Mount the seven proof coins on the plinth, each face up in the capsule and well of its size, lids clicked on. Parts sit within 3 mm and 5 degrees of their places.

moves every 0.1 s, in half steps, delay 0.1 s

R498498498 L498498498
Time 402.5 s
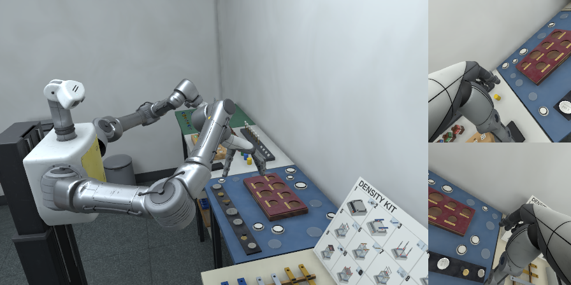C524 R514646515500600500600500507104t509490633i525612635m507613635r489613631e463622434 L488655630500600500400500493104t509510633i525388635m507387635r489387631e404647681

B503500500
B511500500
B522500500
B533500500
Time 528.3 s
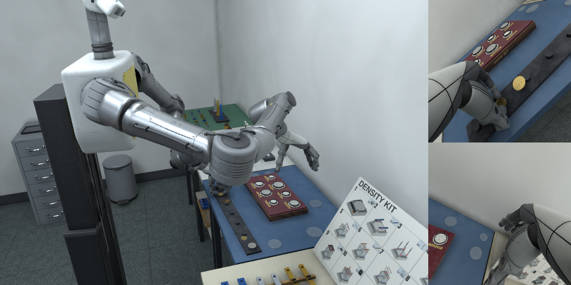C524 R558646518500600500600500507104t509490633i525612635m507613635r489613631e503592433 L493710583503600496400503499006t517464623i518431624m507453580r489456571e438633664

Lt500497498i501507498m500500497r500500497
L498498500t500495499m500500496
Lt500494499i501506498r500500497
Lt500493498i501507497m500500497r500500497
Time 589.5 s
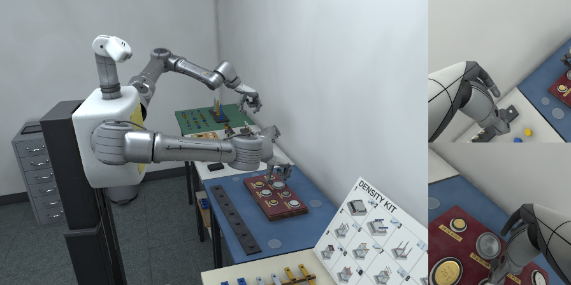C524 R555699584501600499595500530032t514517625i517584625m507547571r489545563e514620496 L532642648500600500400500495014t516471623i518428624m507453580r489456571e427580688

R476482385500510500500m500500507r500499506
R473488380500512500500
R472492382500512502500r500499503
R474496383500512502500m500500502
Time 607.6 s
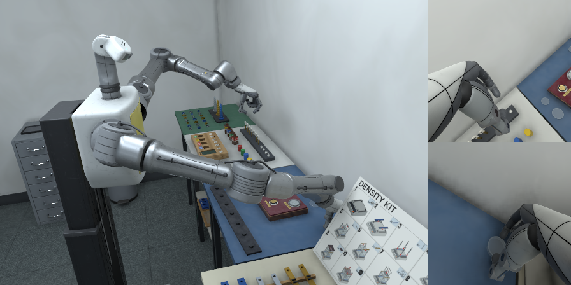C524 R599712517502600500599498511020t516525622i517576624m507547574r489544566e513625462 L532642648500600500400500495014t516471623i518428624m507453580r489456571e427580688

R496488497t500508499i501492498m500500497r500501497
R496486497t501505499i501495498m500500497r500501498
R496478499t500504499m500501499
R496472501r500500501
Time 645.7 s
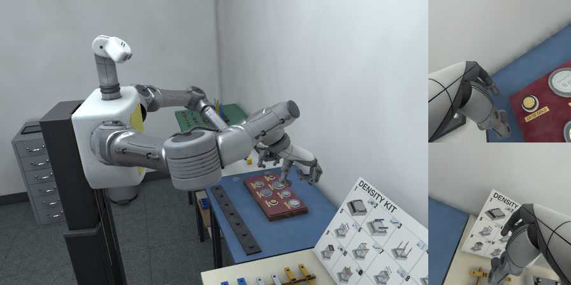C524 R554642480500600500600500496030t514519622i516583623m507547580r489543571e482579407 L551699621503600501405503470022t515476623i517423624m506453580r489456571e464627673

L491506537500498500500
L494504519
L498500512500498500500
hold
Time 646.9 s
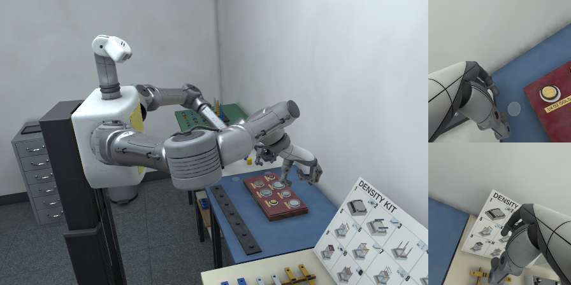C524 R554642480500600500600500496030t514519622i516583623m507547580r489543571e483579407 L549700629503600501405503468022t515476623i517423624m506453580r489456571e458625677

hold
L501518496t501496500i501504500
L505538495t500497499i500503499
L505548495t500498500i500502500
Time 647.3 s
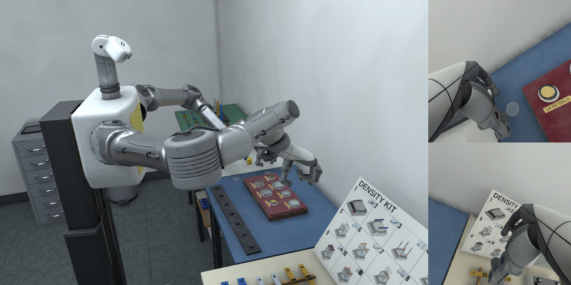C524 R554642480500600500600500496030t514519622i516583623m507547580r489543571e483579407 L549703628503600501405503468019t516474623i517425624m506453580r489456571e459626677

L503544496t500499500i500501500
L500532498t500496499i500504499m500500499r500500499
L498520500t500499500i500501500m501500500r501500500
L498510500m500500501
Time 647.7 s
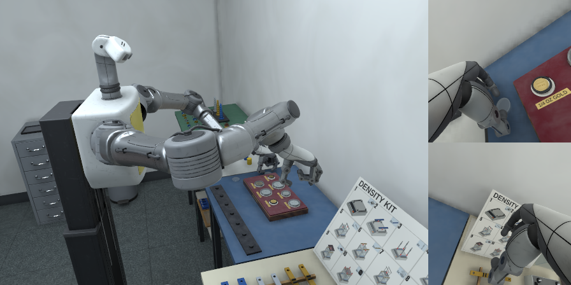C524 R554642480500600500600500496030t514519622i516583623m507547580r489543571e483579407 L550711628503600501405503468015t516471622i518427623m506453579r489456571e459632674

L498506500
hold
hold
hold
Lt501496500i501504500
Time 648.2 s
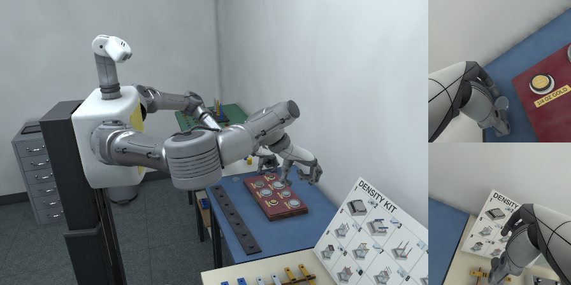C524 R554642480500600500600500496030t514519622i516583623m507547580r489543571e483579407 L550712628503600501405503468016t516472622i517426624m506453580r490456571e459633674

L498498498t501495500i501505500
Lt501495500i501505500
Lt500499499i500501499
Lt500496499i500504498m500500499
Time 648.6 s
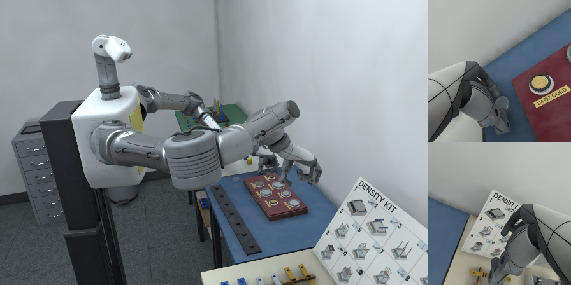C524 R554642480500600500600500496030t514519622i516583623m507547580r489543571e483579407 L550712628503600501405504468012t516470623i518429624m506453580r490456571e459633673

Lt501493498i501507497m500500497r499500497
Lt501491498i501509497m500500496
Lt500491498r500500497
Lt501491498m501500497r500500497
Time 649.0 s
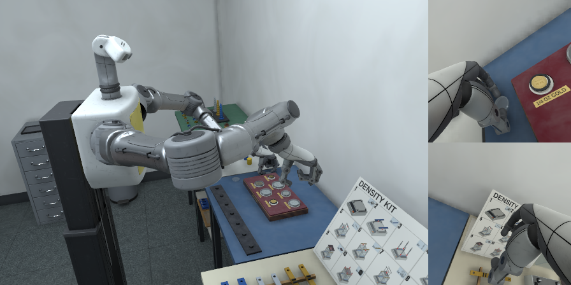C524 R554642480500600500600500496030t514519622i516583623m507547580r489543571e483579407 L550712628503600501405503468012t516470623i518428624m506453577r489456568e459633673

Lt501492498m501500497r500500497
Lt501492497m500500497r500500497
Lt501491497m500500497r500499497
hold
Lt501492498m500500497r500499497
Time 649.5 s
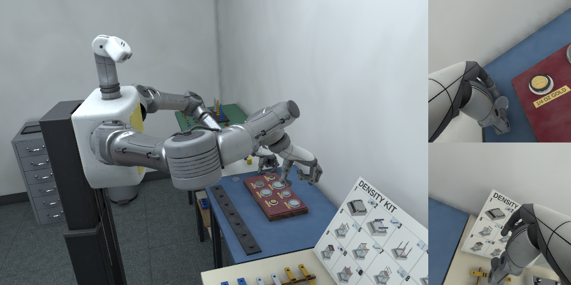C524 R554642480500600500600500496030t514519622i516583623m507547580r489543571e483579407 L551712628503600501405503468012t516470622i518428624m507453573r489456564e459633673

hold
L498496500t501492498m500500497r500499498
Lt501492497m500499498
L498494500t501491497m500499498r500499499
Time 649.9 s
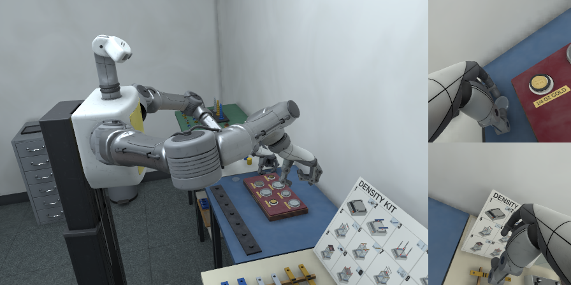C524 R554642480500600500600500496030t514519622i516583623m507547580r489543571e483579407 L550712628503600501405503468012t516470623i518429624m507453570r489455561e459633673

L498492500t500491497m500499499r500499499
L498488500t500492498m500499499
L498486500t500492498
L498484500t500492498e506488501
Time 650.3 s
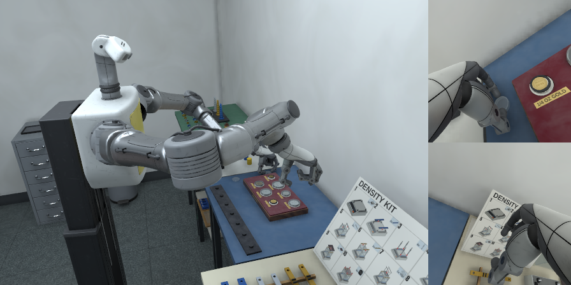C524 R554642480500600500600500496030t514519622i516583623m507547580r489543571e483579407 L550711627503600501405503468013t516470622i518428624m507452568r489453560e459633674

L498478500t500491497e505484503
L496470499t500491497e505478505
L495462497500502500500t500491497
L497454483500506500500t500491497
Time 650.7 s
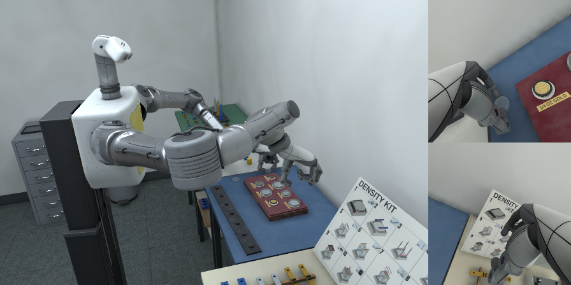C524 R554642480500600500600500496030t514519622i516583623m507547580r489543571e483579407 L550707627503600501405504468013t516470623i518429624m507451568r489453560e460629675

L497450465498512500500t500491497
L495460444498518500500t500491497
L496480430498522500500t500492497
L497498434498522502500t500492497
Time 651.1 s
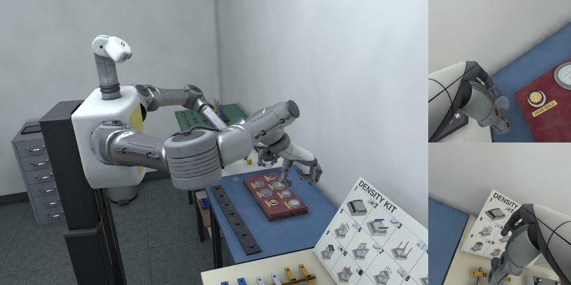C524 R554642480500600500600500496030t514519622i516583623m507547580r489543571e483579407 L550698621504600500403504476013t516470622i518428624m507451568r489453560e461625675

L497502453498516500500t500492498
L498502471498510500500t500491498
L497500483500506500500t500491498
L498498491500504500500t500491497
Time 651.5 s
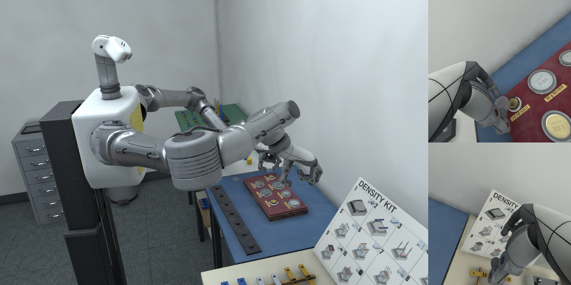C524 R554642480500600500600500496030t514519622i516583623m507547580r489543571e483579407 L550698610504600499401504487013t516470622i518429624m507451568r489453560e464627673

Lt500491497
Lt500491497
Lt500491497
Lt500491497
Lt500492497
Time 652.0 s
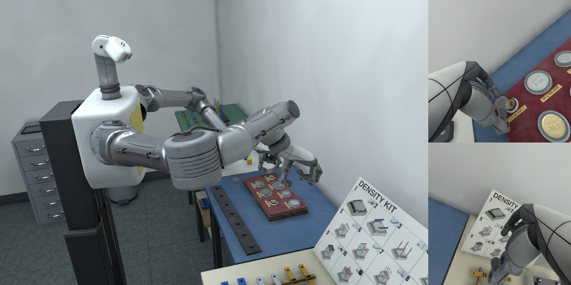C524 R554642480500600500600500496030t514519622i516583623m507547580r489543571e483579407 L550698609504600499401503489013t516470622i518429624m507451568r489453560e464627672

Lt500492498
Lt500492498
Lt500491498
L500500500500500502500t500491497
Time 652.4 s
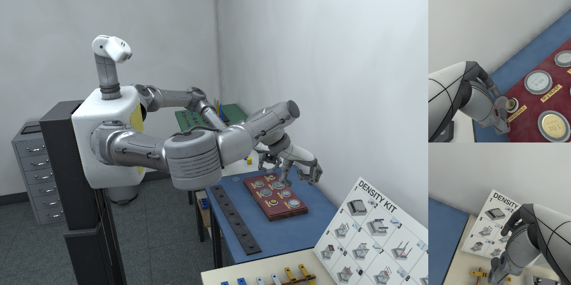C524 R554642480500600500600500496030t514519622i516583623m507547580r489543571e483579407 L550698609504600499401503489013t516470622i518429624m507451568r489453560e464627672

L505502497498500508500t500491497e520488490
L508504491499500514500t500491497
L510504490499500516500t500491498
L508506491499500514500t500491498
